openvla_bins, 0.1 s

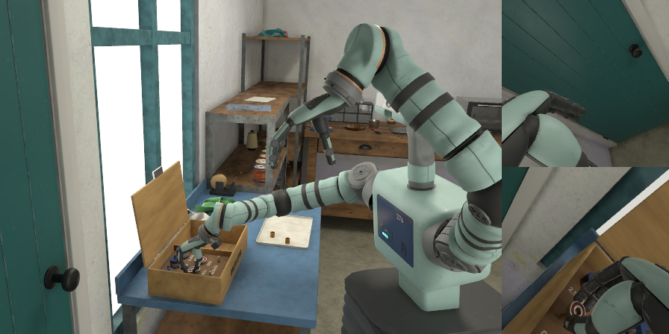R -183 308 1314, -3 96 29, -99 -8 15, 15, tips 13 25 105, 18 52 105, 3 52 105. L 85 -12 720, -3 96 29, 98 -3 19, 81, tips 13 10 103, 18 -89 104, 3 -90 105. Base. Camera 758, 3 -96 -28

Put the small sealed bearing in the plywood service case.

128 130 128 128 128 128 1 128 128 128 128 128 128 128 128 128 128 128 128 128 128 128 255 128 128 128 128 128 128 128 128 128 128 128 128
